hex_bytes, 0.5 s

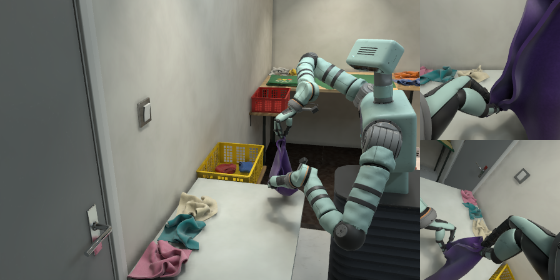R 263 571 1500, -8 100 -2, -97 -9 -25, 0, tips 10 25 104, 17 36 103, 6 39 106. L 241 764 1452, 7 67 74, 100 0 -9, 0, tips 11 -31 105, 18 -42 105, 3 -42 105. Base. Camera 997, -1 36 93, 100 3 0

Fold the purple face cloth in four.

77384C84580A7FA88DFEE8008008008008008008008008008077355836BD604965FFF800800800800800800800800800800800800
